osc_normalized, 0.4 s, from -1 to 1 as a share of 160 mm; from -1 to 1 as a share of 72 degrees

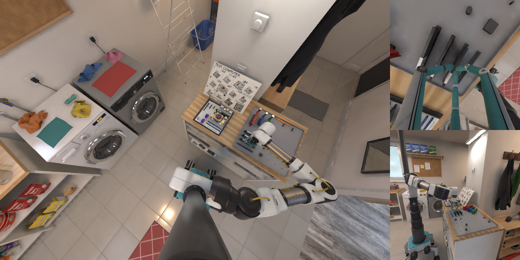R 459 -283 39, 0 0 -100, -98 20 0, 2, tips 0 -9 199, 3 5 198, -5 5 197. Base. Camera 35 11 1066, 33 14 -93, 37 -93 -1

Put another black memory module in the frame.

[-0.001, -0.004, 0.066, 0.000, 0.000, 0.000, 0.65, 0.000, 0.000, 0.000, -0.003, -0.009, 0.001, 0.000, 0.000, 0.000, 0.000, 0.000, 0.000]
